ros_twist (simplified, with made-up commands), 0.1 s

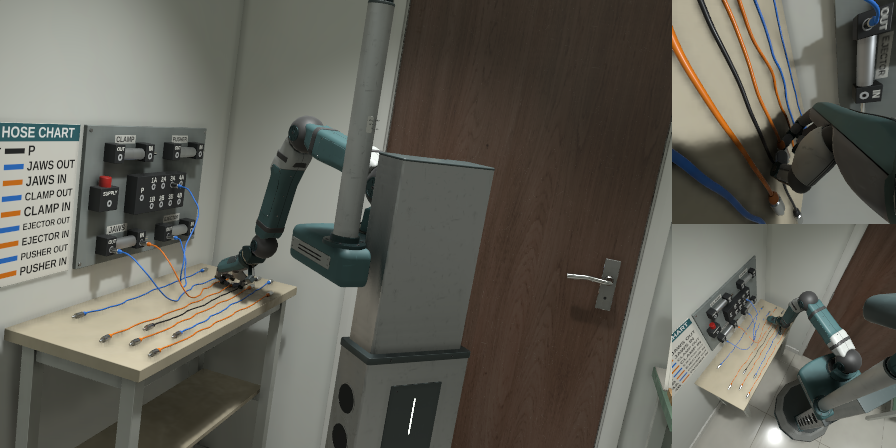R 668 105 0, 42 -34 -84, 71 70 7, 0, tips 16 34 107, 18 57 108, 6 37 72. Base. Camera -1212 879 602, 85 -50 -18, -48 -86 15

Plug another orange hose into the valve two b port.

twist: {linear: {x: -0.040, y: -0.032, z: 0.026}, angular: {x: -0.02, y: 0.00, z: -0.11}}
gripper: {position: 0.000}
thumb: {thumb_x: 0.000, thumb_y: 0.000, thumb_z: 0.000}
index: {index_x: 0.000, index_y: 0.000, index_z: 0.000}
middle: {middle_x: 0.000, middle_y: 0.000, middle_z: 0.000}
cmd_vel: {linear: {x: 0.000, y: 0.000}, angular: {z: 0.00}}
